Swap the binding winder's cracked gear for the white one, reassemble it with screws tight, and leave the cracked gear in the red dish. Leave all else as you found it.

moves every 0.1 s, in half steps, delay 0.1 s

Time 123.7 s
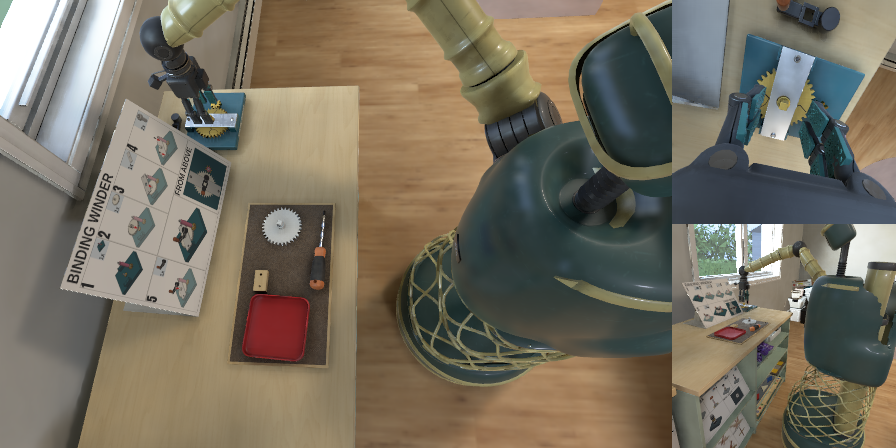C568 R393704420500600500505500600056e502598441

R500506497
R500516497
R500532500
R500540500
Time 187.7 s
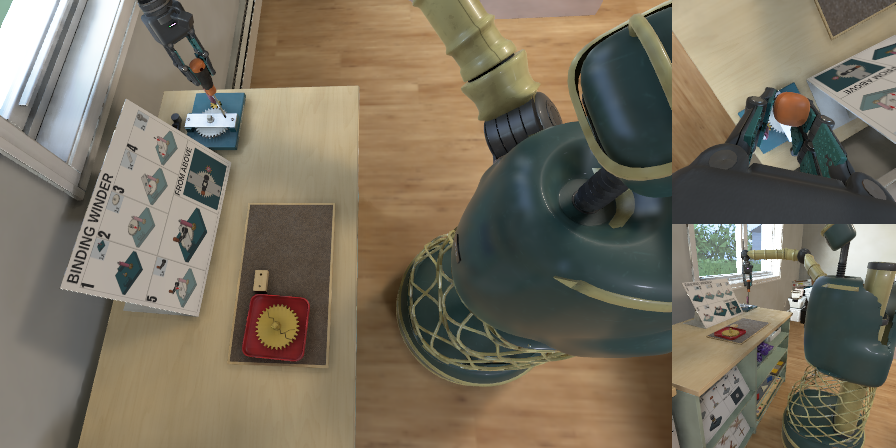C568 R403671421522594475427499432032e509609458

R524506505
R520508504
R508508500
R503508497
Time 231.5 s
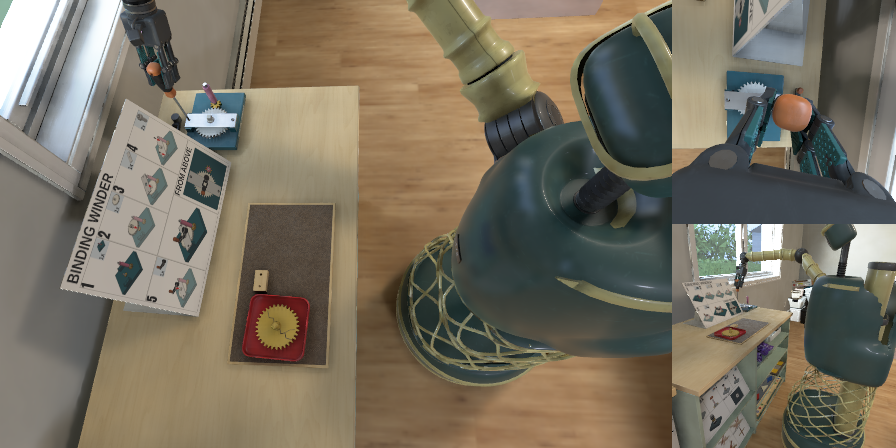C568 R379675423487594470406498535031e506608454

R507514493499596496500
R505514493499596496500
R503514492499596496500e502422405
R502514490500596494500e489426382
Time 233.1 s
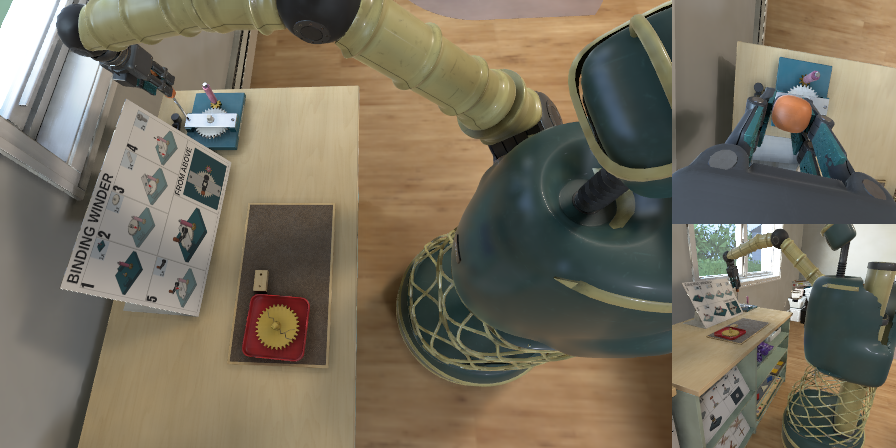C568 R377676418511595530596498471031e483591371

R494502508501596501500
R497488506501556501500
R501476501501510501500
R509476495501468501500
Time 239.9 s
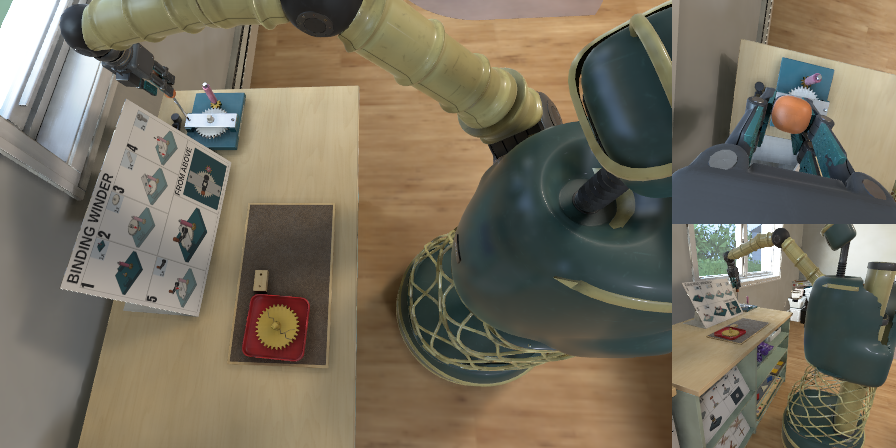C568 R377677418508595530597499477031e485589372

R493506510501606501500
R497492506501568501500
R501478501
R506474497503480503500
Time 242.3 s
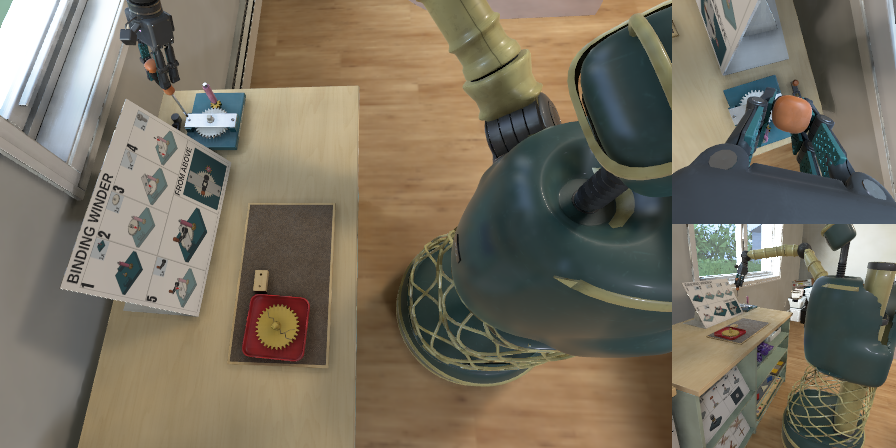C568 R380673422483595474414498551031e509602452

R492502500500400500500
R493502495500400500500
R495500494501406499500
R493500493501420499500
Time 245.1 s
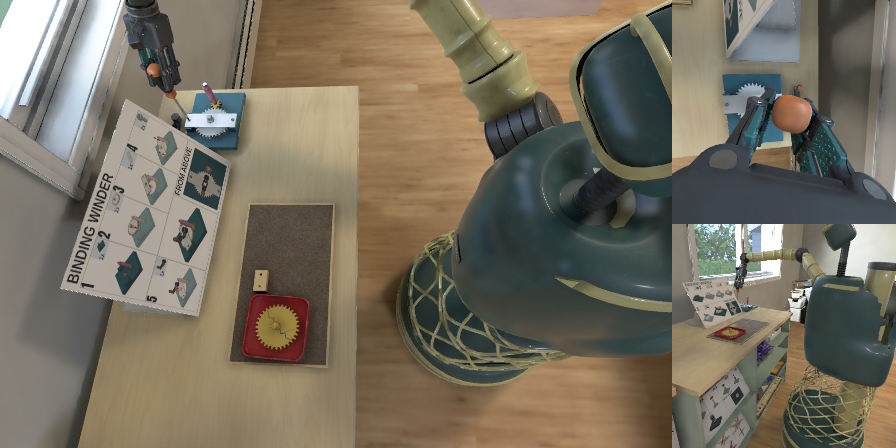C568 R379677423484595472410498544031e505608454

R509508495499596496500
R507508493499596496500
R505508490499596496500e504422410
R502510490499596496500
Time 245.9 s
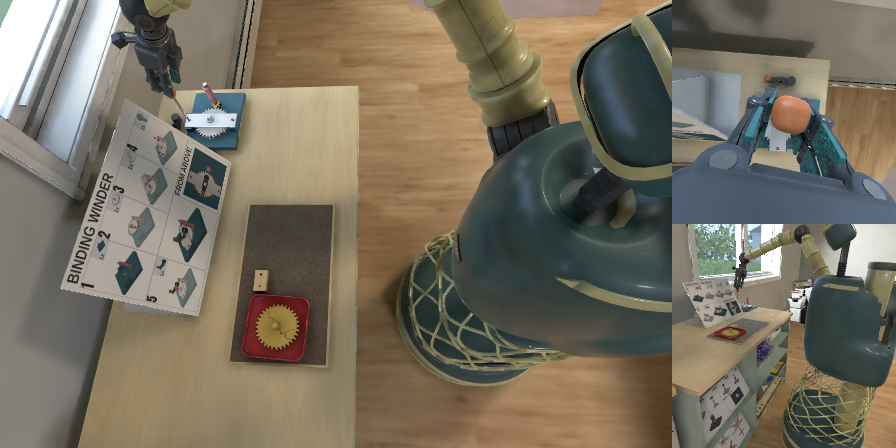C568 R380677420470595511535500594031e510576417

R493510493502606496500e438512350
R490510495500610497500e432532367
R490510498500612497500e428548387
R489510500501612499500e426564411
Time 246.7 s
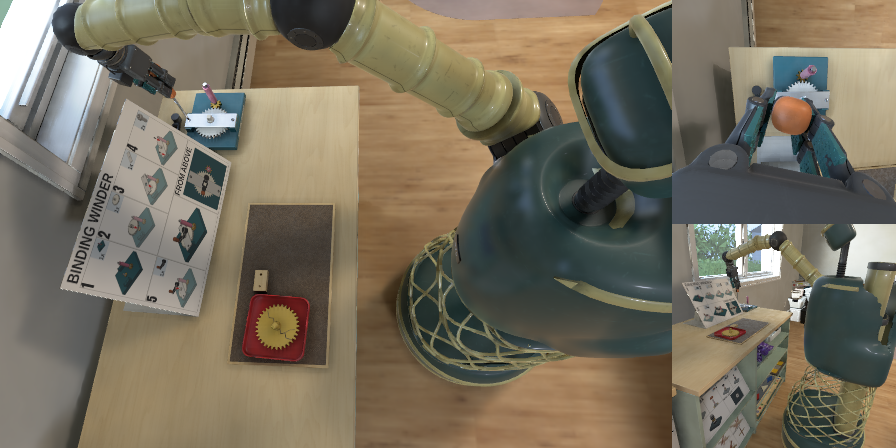C568 R376677419515595527590499457031e483592372

R495500507501590501500
R498486504501546501500
R503476500501500501500
R507476496501462501500
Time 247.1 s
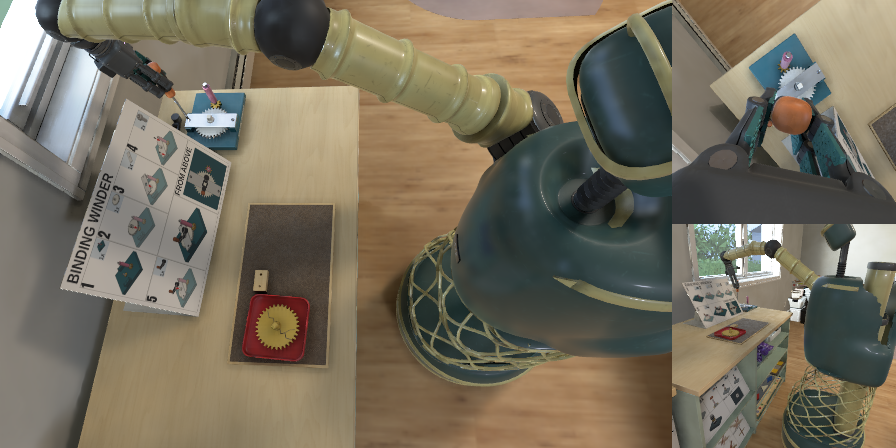C568 R375676420526595517559498419031e474603374

R512488495501432501500e539446486
R510496496501408501500e551432491
R510496496500394500500e561426501
R510496496500390500500e566426521
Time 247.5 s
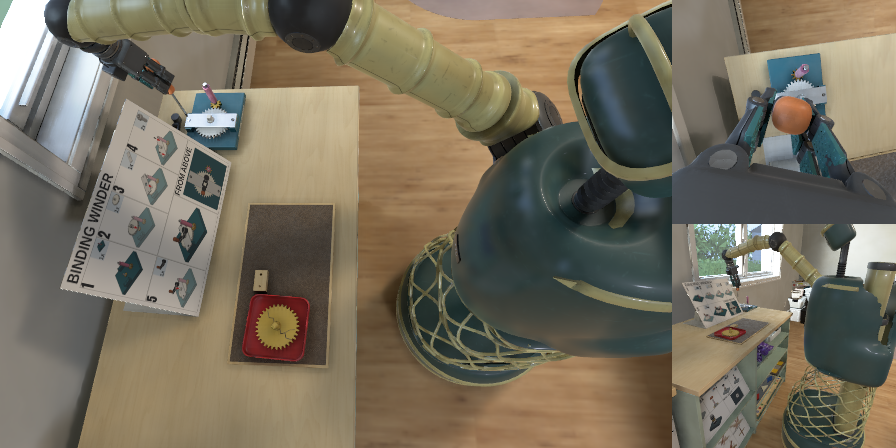C568 R377674419512595529593499464031e482593371

R509498498500390500500e570430547
R510498499500390500500e571438574
R508498500500388500500e568448600
R507498502499390501500
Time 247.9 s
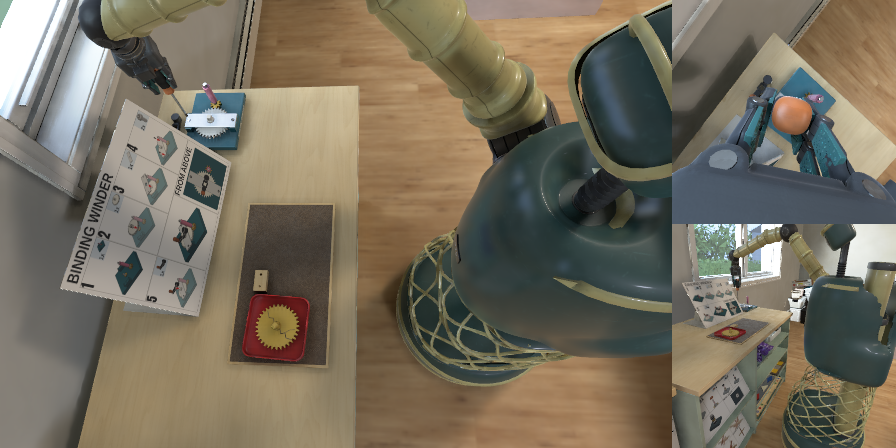C568 R379674419487595529589498546031e497578381

R507498505497392500500
R507500507499394499500
R504500507500398500500e542532663
R502500509497400500500
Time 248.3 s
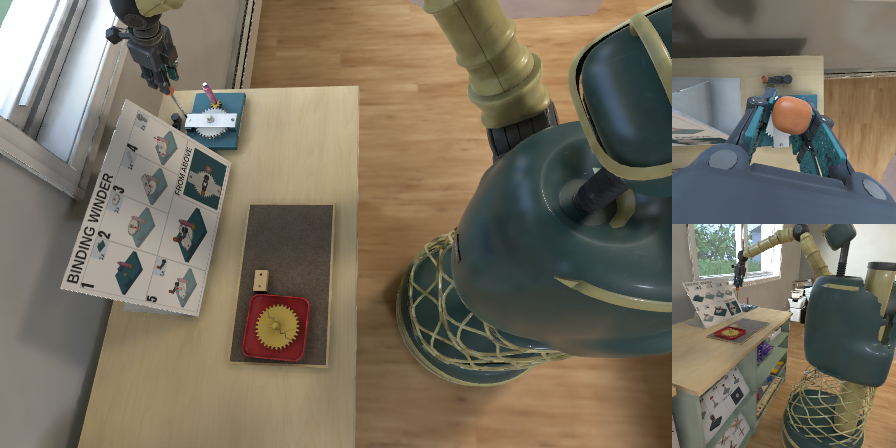C568 R380673419470595510526498597031e509574409

R501500510497400500500
R500500511499402499500
R498500507500404500500
R497500506500404500500
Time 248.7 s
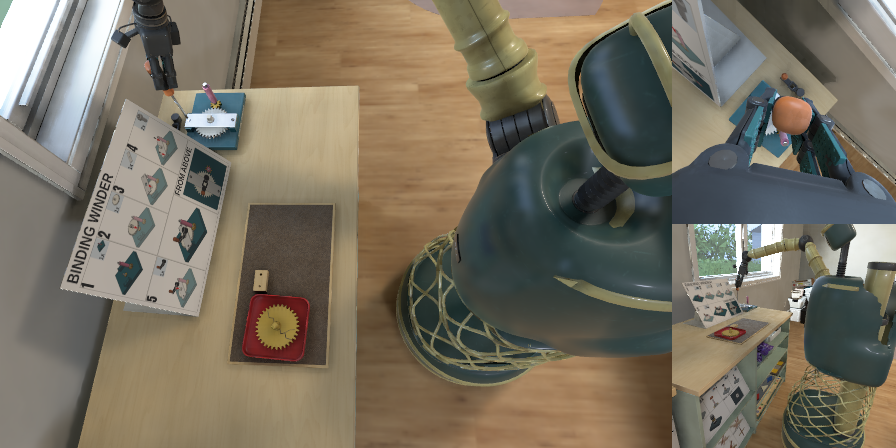C568 R380673421472595486452499588031e513588441

R497502506499404499500
R496502504499404499500
R494502503500402500500e447570511
R494500500500400500500
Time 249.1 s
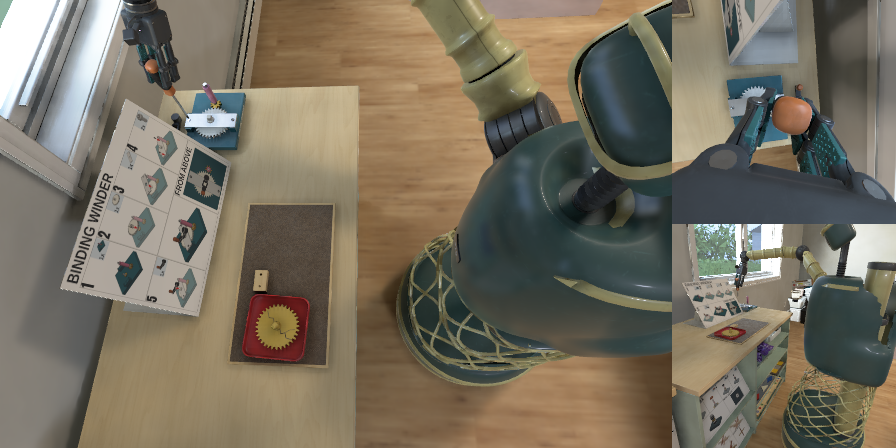C568 R380673422489595471406499533031e507604452

R493502498500398500500
R493500495501402499500
R493500493501414499500
R496500493501430499500
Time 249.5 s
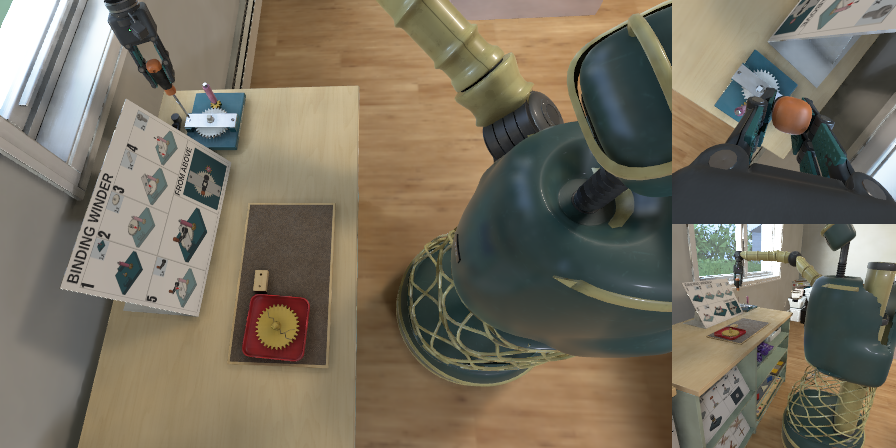C568 R378673422512595471409499460031e494616447

R497500494501450499500
R499500496500470500500
R500500497500486500500
hold
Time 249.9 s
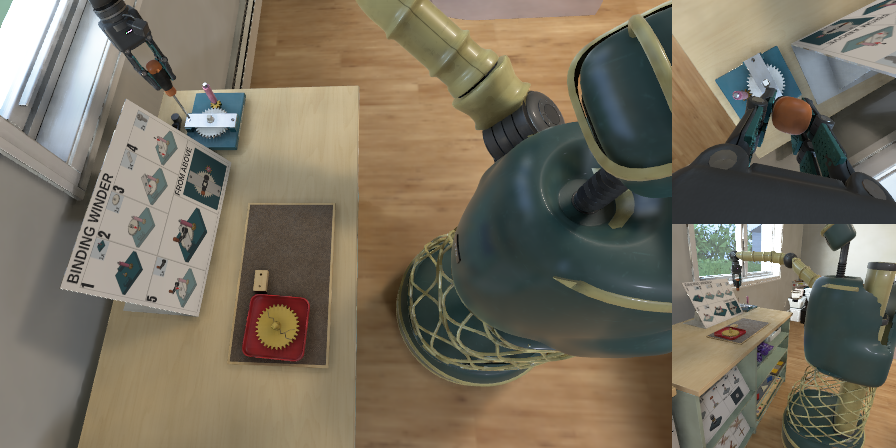C568 R378674422521595476427499432031e486619441

hold
hold
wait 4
R494502505501502501500
R490506509
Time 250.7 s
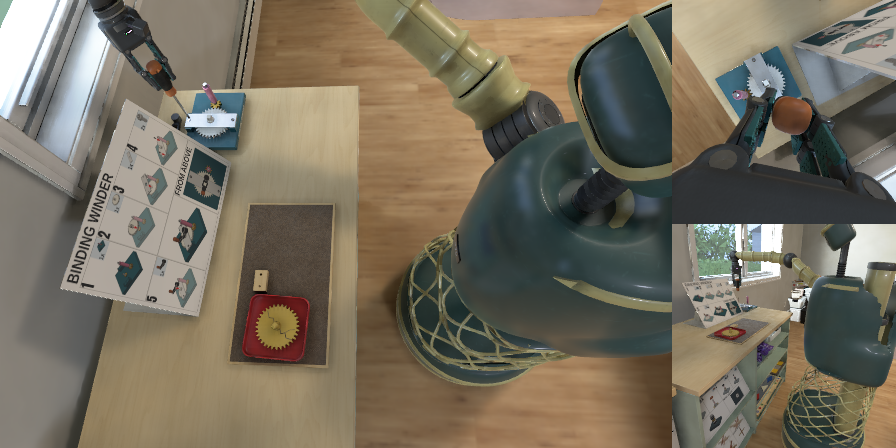C568 R378674421521595477427499431031e486619440

R494508505
R500508500
R503506497501500501500
R502506496
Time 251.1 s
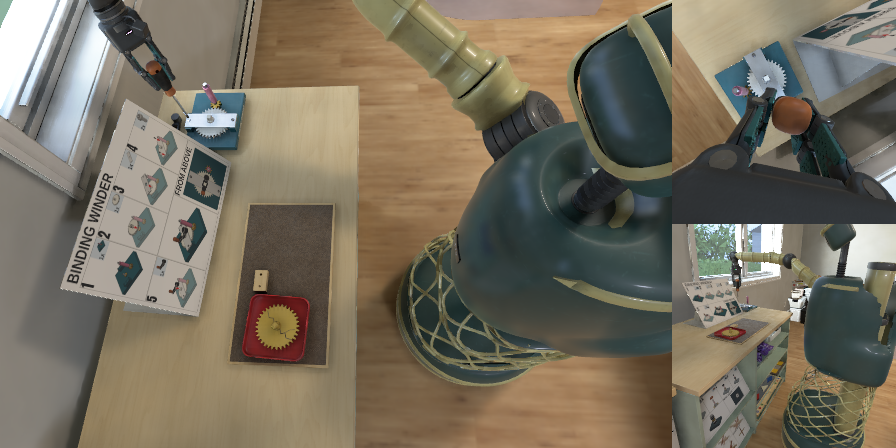C568 R376676423520595477427499432031e485620440

R500508497
R500512497500504500500
R501514499500524500500e512504522
R504514502497546500500
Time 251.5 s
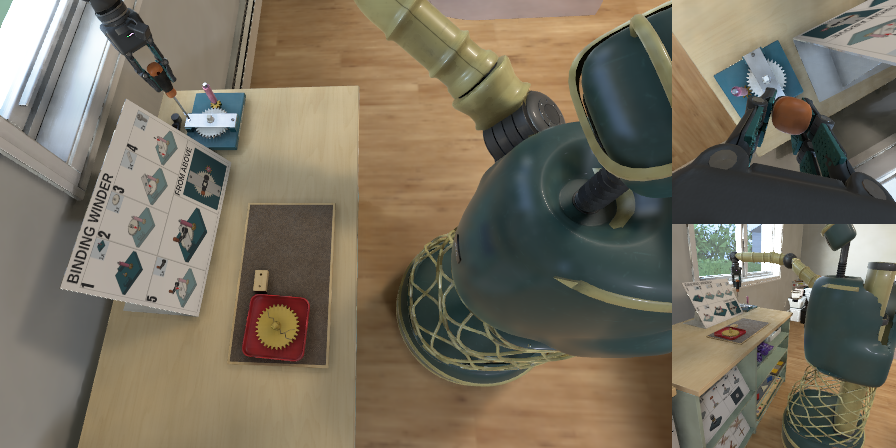C568 R376676422519595477426499433031e486620441

R505514506497572500500
R507514505500592500500
R510512502501600499500
R511512500501600499500
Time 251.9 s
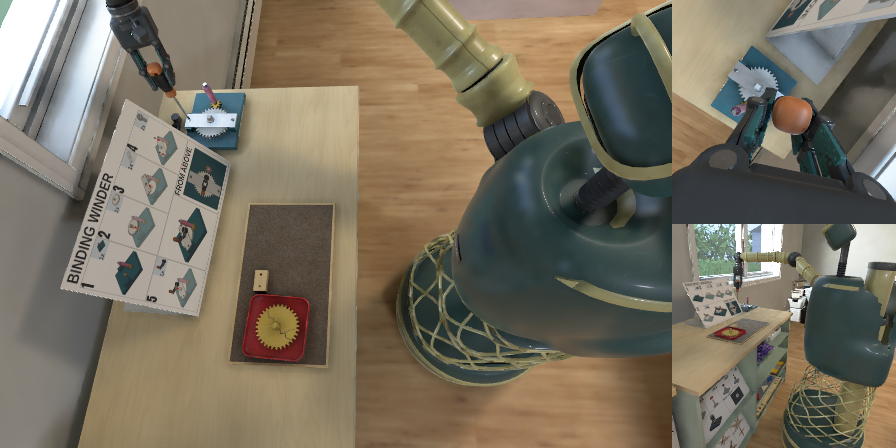C568 R378676423505595470403498478031e495616449

R509514498500598497500e556452516
R509514498500598497500e548448502
R507512496499598496500
R506512497499594496500
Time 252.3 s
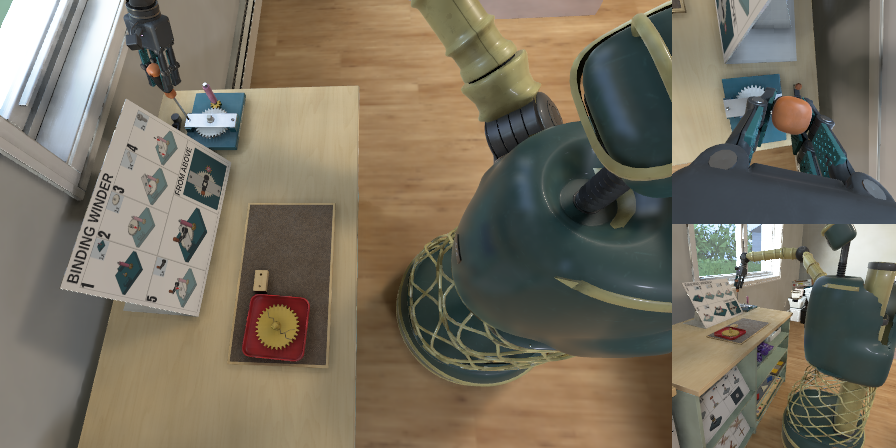C568 R379676422485595473409498542031e508604453

R504512496500564497500
hold
hold
hold
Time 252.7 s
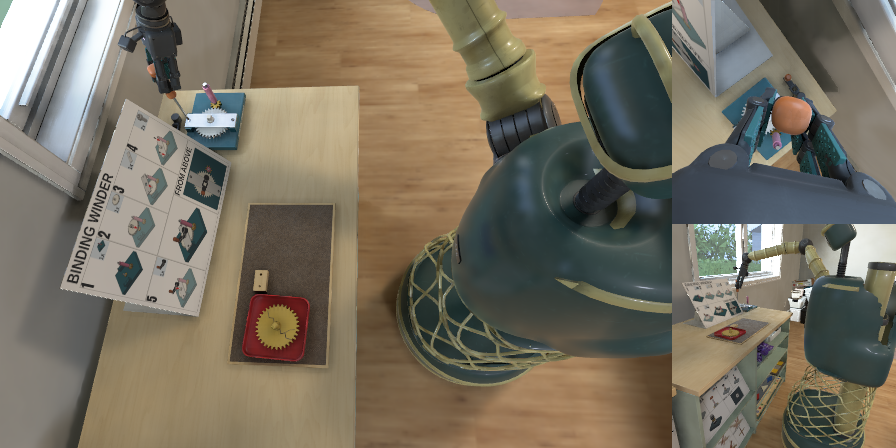C568 R380676421472595485445498584031e512594446

R499512499500524497500
R499512496500548497500
R499512493502556496500
R500512494500552497500
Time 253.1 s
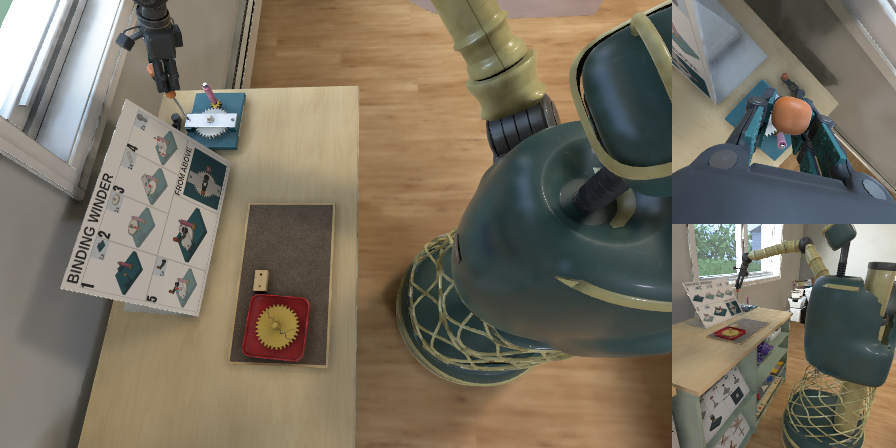C568 R380676422471595487456499590031e513590442

R500512497500532497500
hold
hold
R500512500500524497500
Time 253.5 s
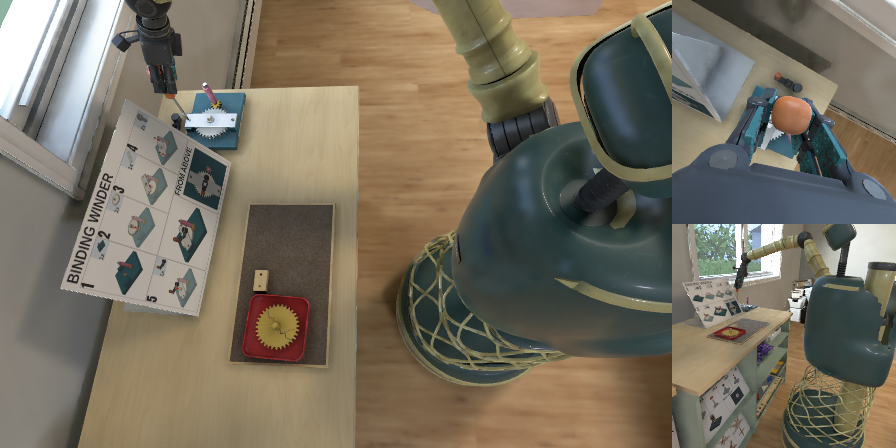C568 R380676420469595496484499599031e512583433

R500512497500546497500e487474439
R500512494502554496500e480472423
R499512496500552497500e479476421
R499512499500534497500e484488450
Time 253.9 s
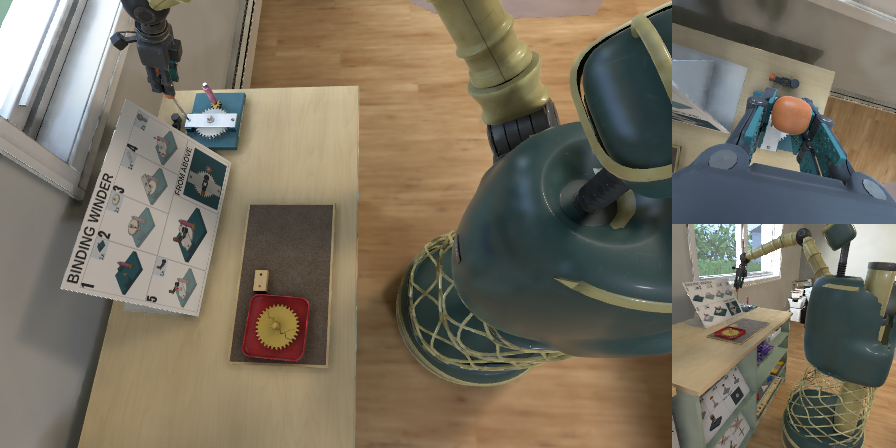C568 R380676420469595504511499599031e511579423

R500512500
hold
hold
R499512499500524497500
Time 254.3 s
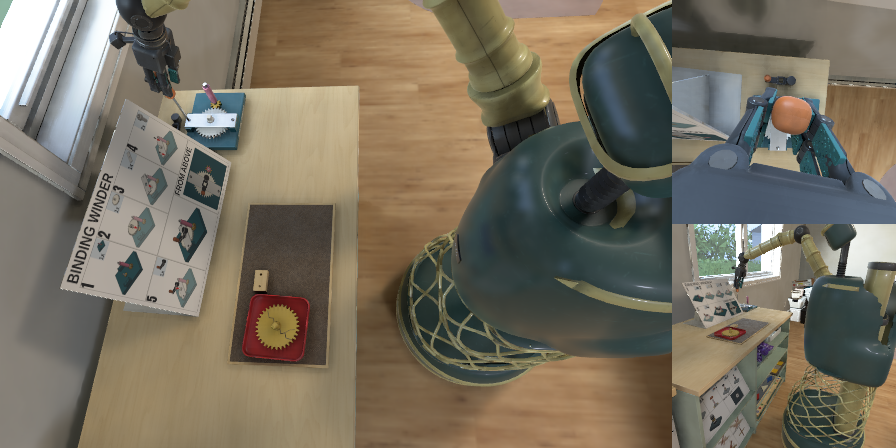C568 R380676420470595508526500597031e509577417

R497512497500546497500
R497514494503554497500
R497514497501552499500
R497514500499534499500
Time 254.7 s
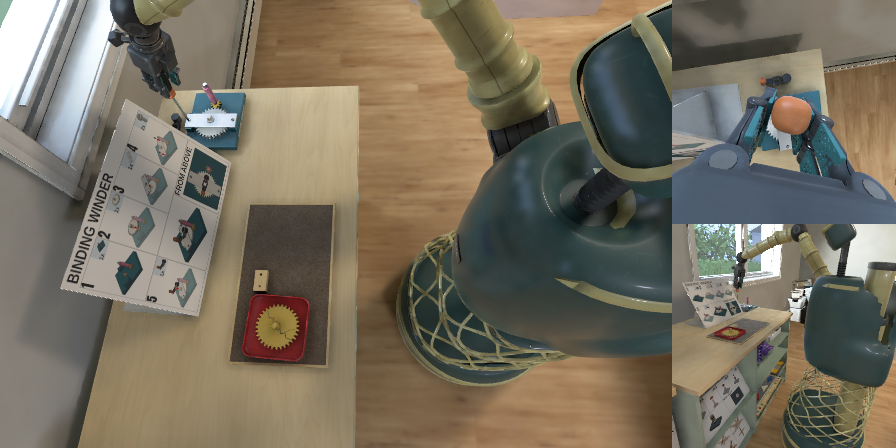C568 R380676419474595516551499586031e506575404

hold
hold
R497514500500524497500
R496514498500546497500
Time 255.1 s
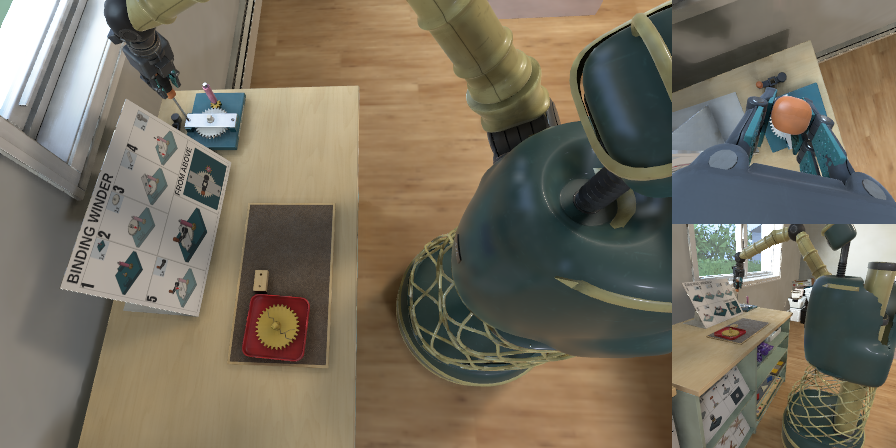C568 R380676419476595519563500578031e504574399

R493514495501554499500e464518435
R496514498501552499500
R497514503499534499500
hold
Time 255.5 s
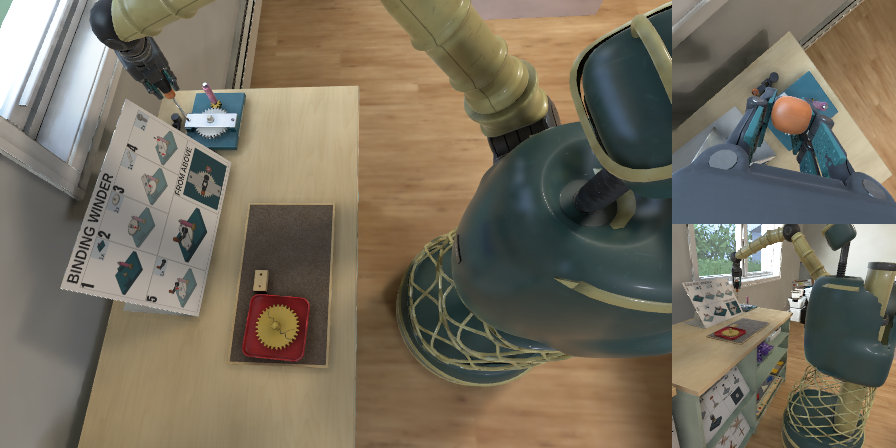C568 R379676418485595527587499550031e498577386

R501514501
R500514500
R499514499501504499500
R497514500499524499500
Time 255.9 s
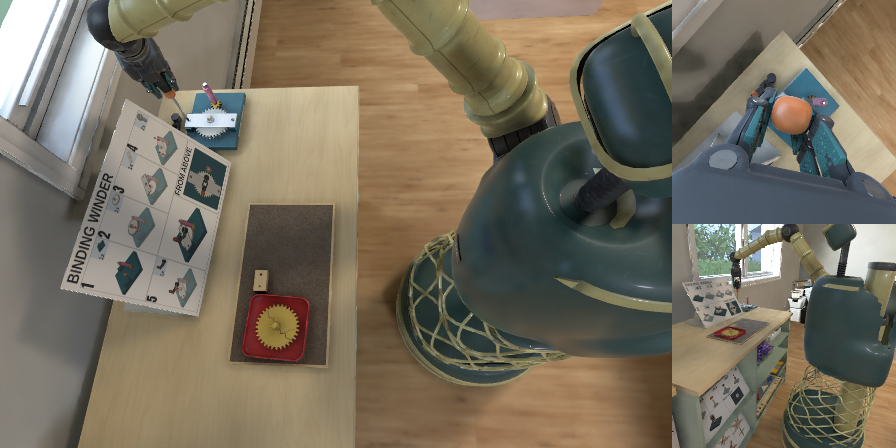C568 R379676418487595528589499545031e497578384

R497514500499544499500
R496514501499554499500
R496514501500552500500
R496514501500532500500
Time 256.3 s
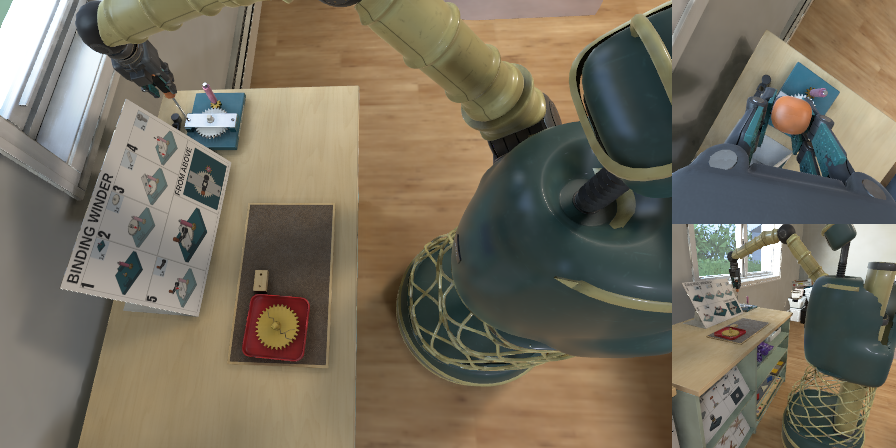C568 R378676418495595530598499519031e492582378

hold
hold
R500504500
R499504499500504500500
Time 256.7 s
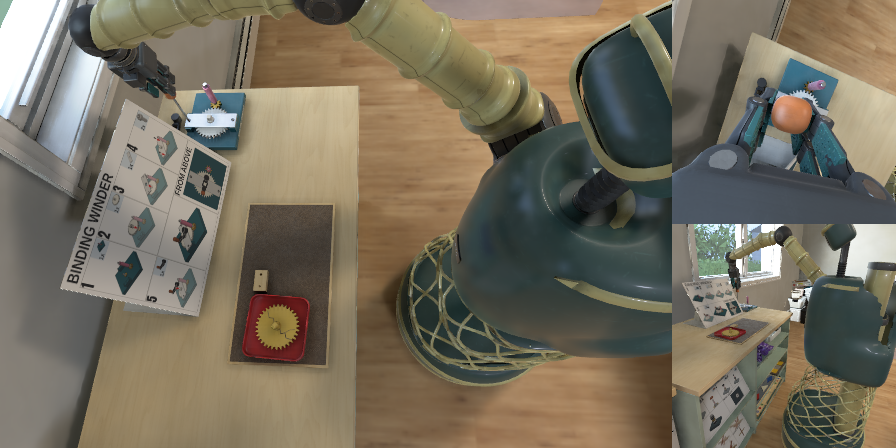C568 R378677418500595531600499505031e489584375

R497504500499524501500
R496504501499544501500
R494504503499552501500e469532493
R497504503501550501500
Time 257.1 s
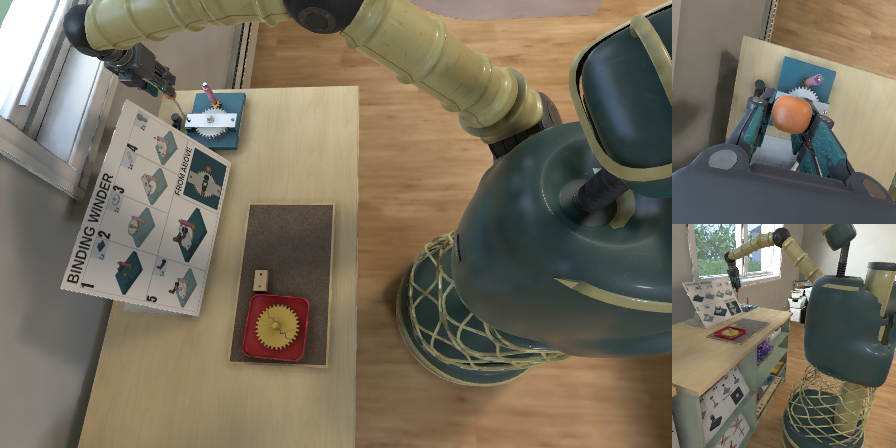C568 R377677418505595530599498487031e486588373

R497504503501532501500
hold
hold
R500504500
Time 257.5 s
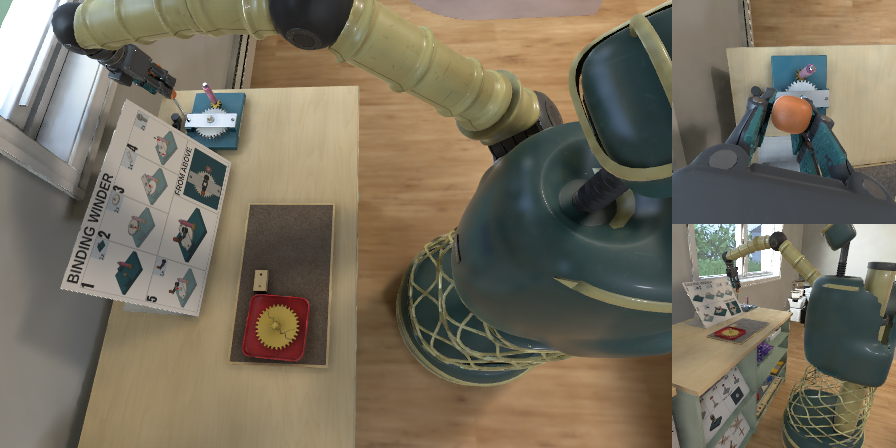C568 R377678419513595528593498464031e482592372

R499504499501504501500
R497504500501524501500
R496504504499544501500
R497504506499552501500
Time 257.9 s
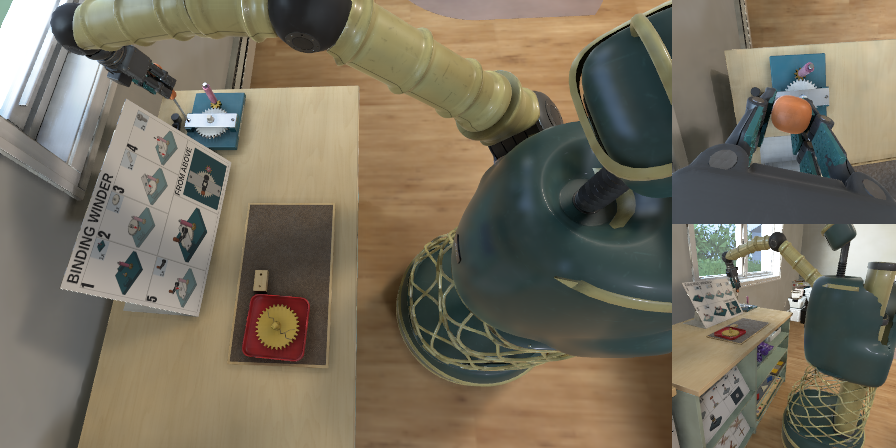C568 R377678418515595527590498457031e481594372

R497504506501550501500
R498504504501532501500
R499504501
hold
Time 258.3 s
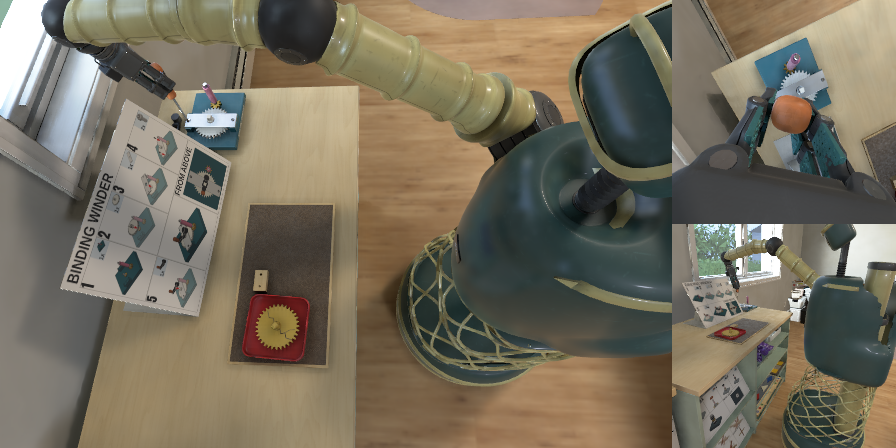C568 R376678419523595520571498430031e476600373

hold
R499504501501520501500
R498504504501536501500
R498504504501526501500
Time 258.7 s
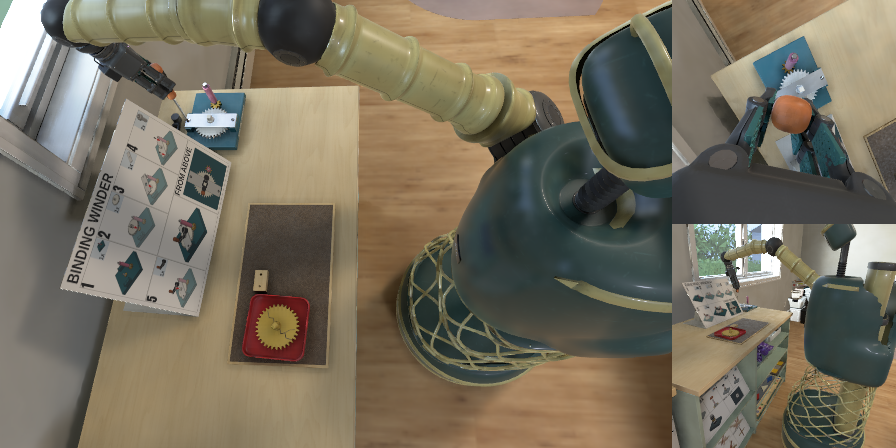C568 R376678419523595520569498428031e476601373

hold
hold
R499504501501500501500
R500502503
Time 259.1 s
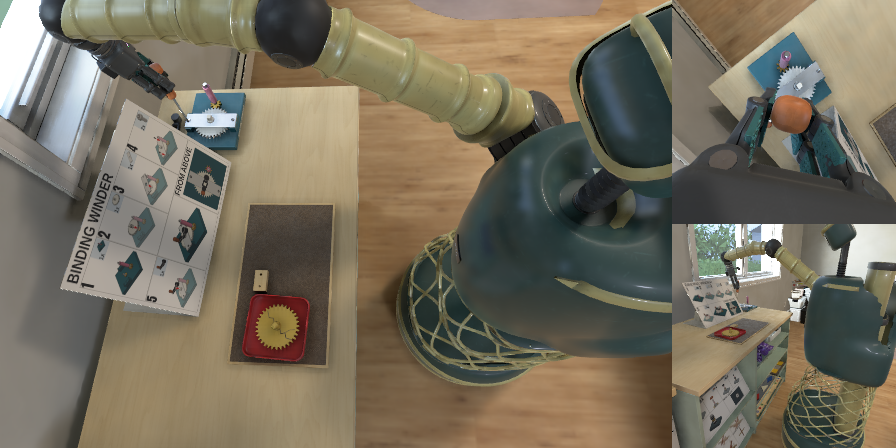C568 R376678420526595516557498418031e474603374

R500488503
R500474500501494501500
R503474497501470501500
R507486493501444501500
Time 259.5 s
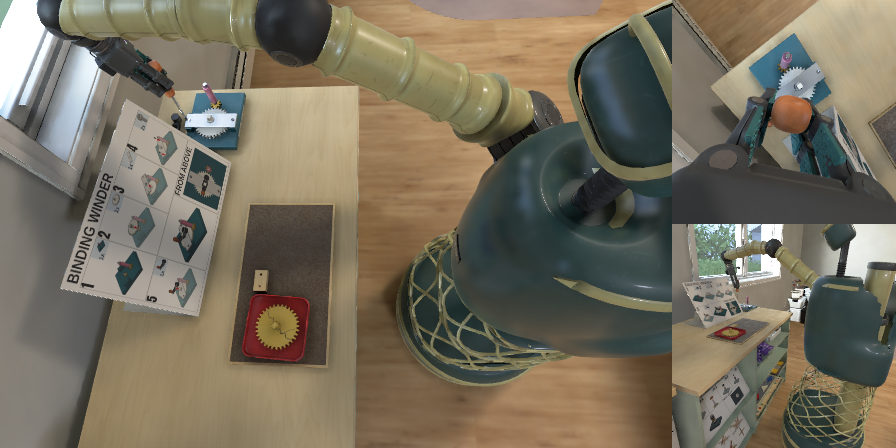C568 R376675420525595516558498419031e475602374

R509494492500418500500e544442489
R507496493501398499500e555432501
R510498496500390500500
R510498496500390500500
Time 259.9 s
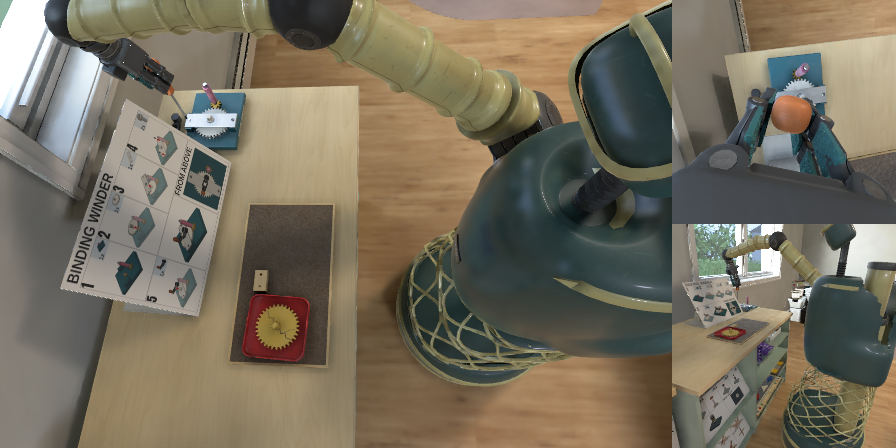C568 R377674419512595528594499465031e484590372

R510496499500390500500
R510498502500390500500e570446591
R508498503499390501500
R507498505497390500500
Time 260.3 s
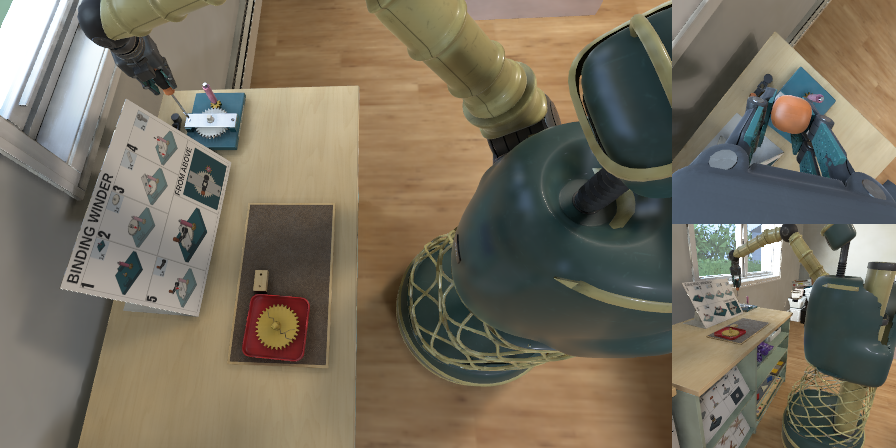C568 R379674419487595528588498547031e499577384

R507498505499392499500
R505500506500398500500
R502500509499400499500e533544660
R501500510499400499500
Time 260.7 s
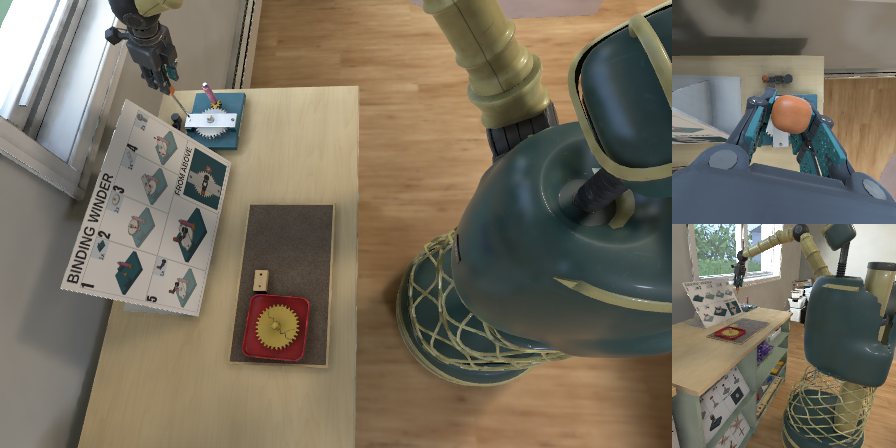C568 R380673419471595510525498597031e510575414

R500502511497400500500
R500502508497402500500
R498500507500404500500
R497500506500404500500
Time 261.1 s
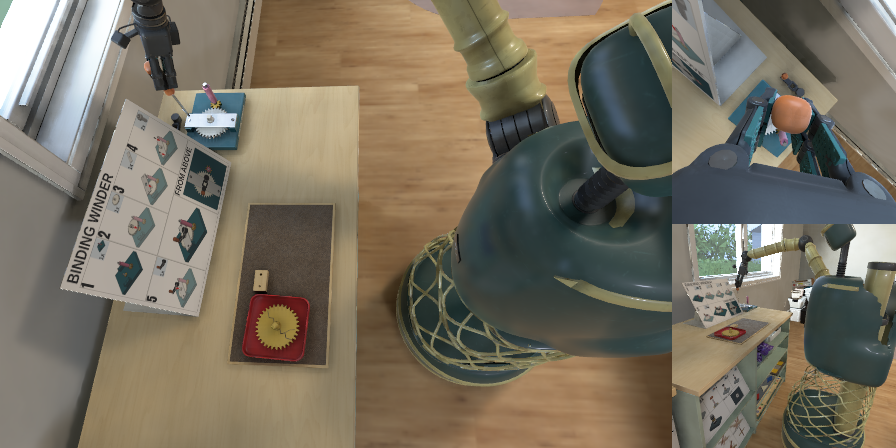C568 R380673421473595486451499587031e513590443

R496500504499404499500
R494500503499402499500
R494502500500400500500e443564501
R494502497500400500500
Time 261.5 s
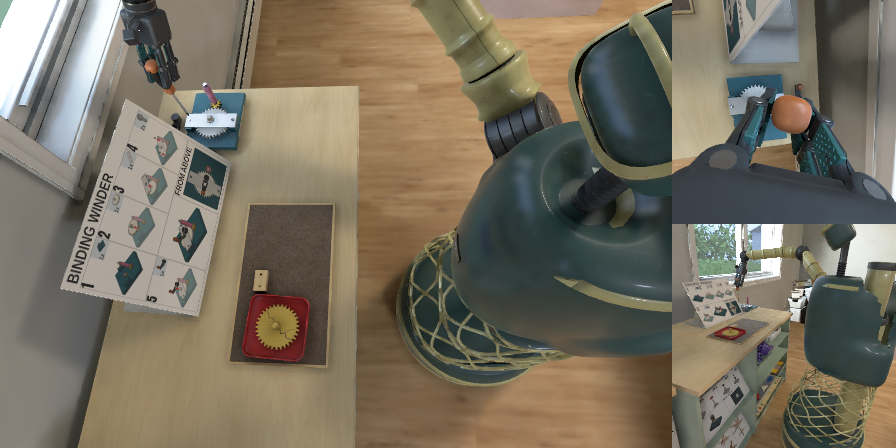C568 R380673422490595471405499531031e505606452

R493500495501400499500
R493500493501408499500
R495500491501422499500
R497500494500444500500
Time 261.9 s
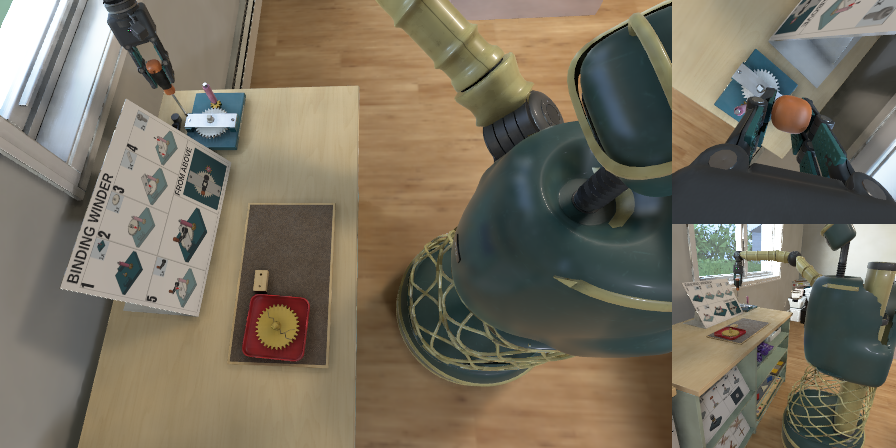C568 R378673422512595472409499458031e492616446

R499498496501464501500
R500498497501480501500
hold
hold
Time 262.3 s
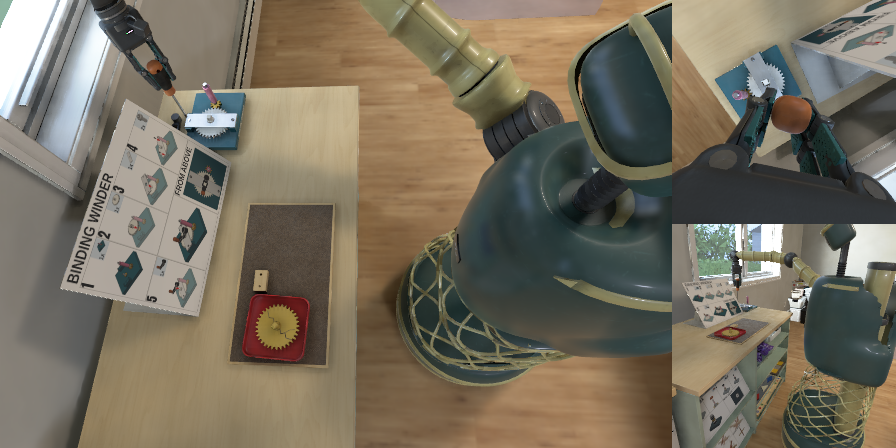C568 R378673421519595477426499432031e487618441

hold
R496504504500500497500
R494508508499500496500
R496512504499500496500
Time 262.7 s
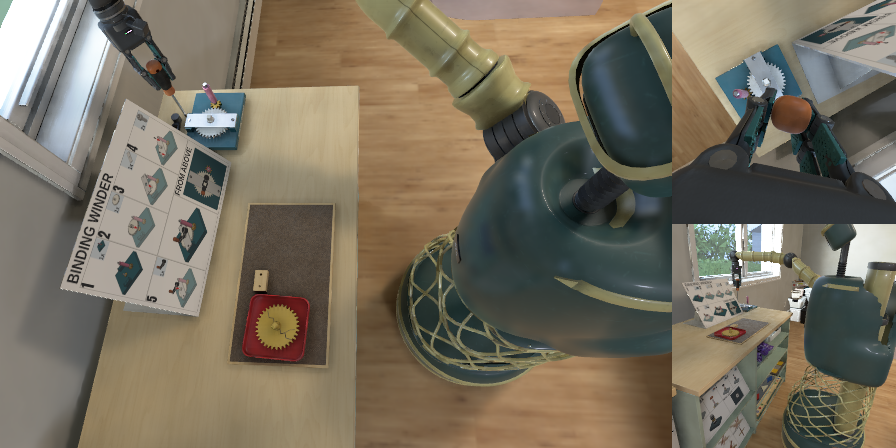C568 R377674422521595477427499432031e486619440

R500508500
R504506496
R504506496
R500510497
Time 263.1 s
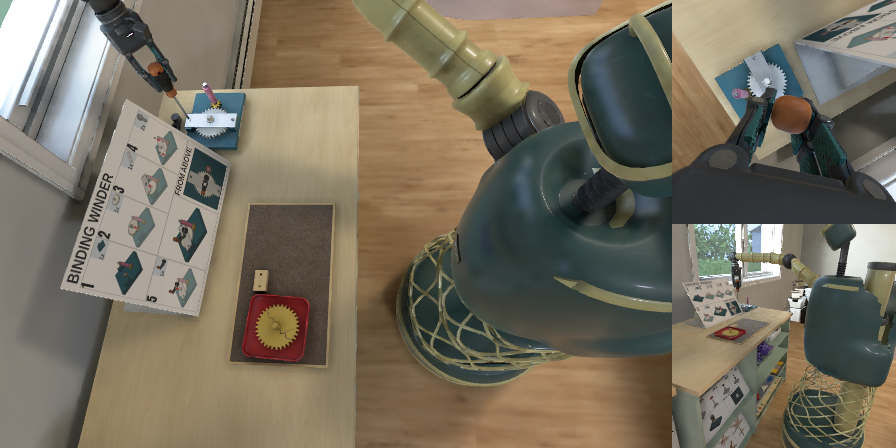C568 R377676422522595477427500432031e485621440

R499510499500502500500
R501510501500516500500e509504516
R503510503500534500500e519500526
R501510504499552499500e528492531
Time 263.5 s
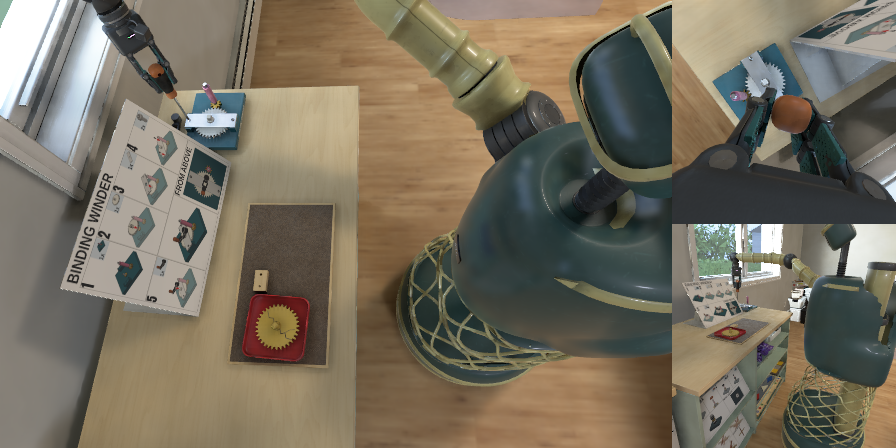C568 R377677422519595474421499439031e486621442

R501508501500560497500e531486531
R501506501501540499500
hold
R501506501
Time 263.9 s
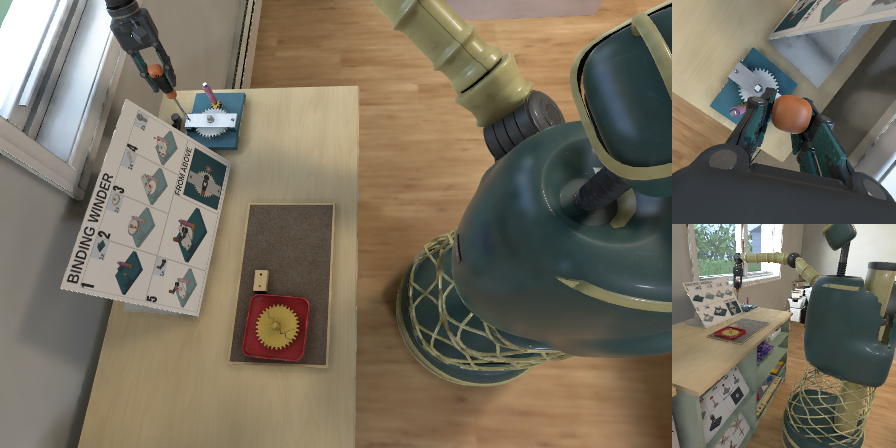C568 R377677423510594469406499467031e492619448

hold
R501506501501506499500
R503506503501524499500
R503506503503544497500
